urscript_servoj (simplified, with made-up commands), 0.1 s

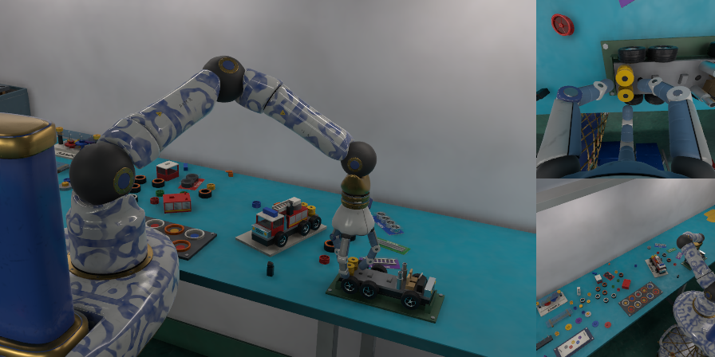R joints 13 67 -58 91 64 60 37, 392 -394 66, 1 0 -100, -61 -79 0, 45, tips 0 -28 146, 24 14 146, -28 20 148. Torso joints 586. Base. Camera -778 -595 757, 87 30 -39, 33 -94 2
servoj([0.2345, 1.1613, -1.0141, 1.5902, 1.1174, 1.0538, 0.6446])
rq_move(175)
set_thumb([0.000, -0.028, 0.146])
set_index([0.024, 0.014, 0.146])
set_middle([-0.028, 0.020, 0.148])
set_torso([0.586])
set_base([0.000, 0.000, 0.0000])

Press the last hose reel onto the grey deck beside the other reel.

servoj([0.1722, 1.1030, -1.0703, 1.6279, 1.0841, 1.0967, 0.6639])
rq_move(134)
set_thumb([0.000, -0.042, 0.146])
set_index([0.036, 0.021, 0.146])
set_middle([-0.039, 0.027, 0.147])
set_base([0.000, 0.000, 0.0002])
